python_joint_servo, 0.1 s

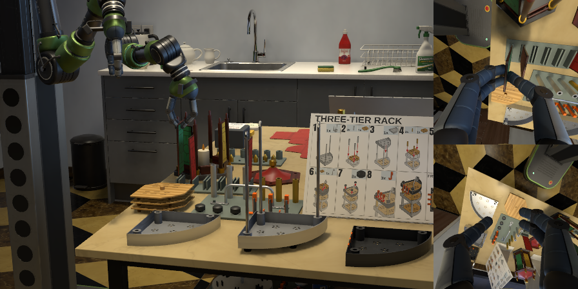R joints 22 3 137 -25 -104 -155, 402 -400 416, 0 0 -100, -49 87 0, 45, tips 0 -31 145, 12 31 147, -12 31 147. L joints -43 14 85 -23 -77 -133, 469 -101 213, -13 -1 -99, 99 6 -13, 0, tips 0 8 144, 12 -7 146, -12 -6 146. Torso joints 836. Base. Camera 1209 -2120 639, -29 93 -22, 96 29 -2
right.servo_j([0.386, 0.045, 2.386, -0.429, -1.821, -2.707])
right.gripper.move(0.045)
right.move_thumb(0.000, -0.031, 0.145)
right.move_index(0.012, 0.031, 0.147)
right.move_middle(-0.012, 0.031, 0.147)
left.servo_j([-0.748, 0.249, 1.490, -0.404, -1.341, -2.321])
left.gripper.move(0.000)
left.move_thumb(0.000, 0.008, 0.144)
left.move_index(0.012, -0.007, 0.146)
left.move_middle(-0.012, -0.006, 0.146)
torso.move(0.836)
base.move(0.000, 0.000, 0.000)

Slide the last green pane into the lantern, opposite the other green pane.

right.move_thumb(0.000, -0.032, 0.145)
right.move_index(0.012, 0.030, 0.146)
right.move_middle(-0.012, 0.030, 0.146)
left.servo_j([-0.747, 0.252, 1.504, -0.401, -1.359, -2.330])
left.move_thumb(0.000, -0.014, 0.131)
left.move_index(0.012, 0.011, 0.136)
left.move_middle(-0.012, 0.012, 0.136)
